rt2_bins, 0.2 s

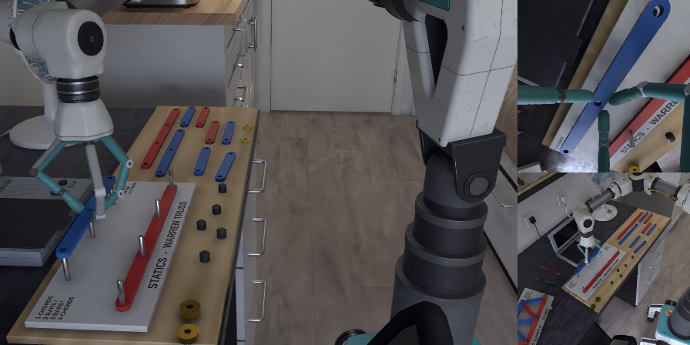R 609 -13 48, 1 12 -99, -97 25 2, 20, tips 0 -21 167, 11 8 168, -14 8 166. Base. Camera 495 778 513, -16 -88 -44, -98 19 0

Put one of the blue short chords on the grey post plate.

0 128 128 126 128 128 128 247 128 128 128 128 128 128 128 128 128 128 128 128
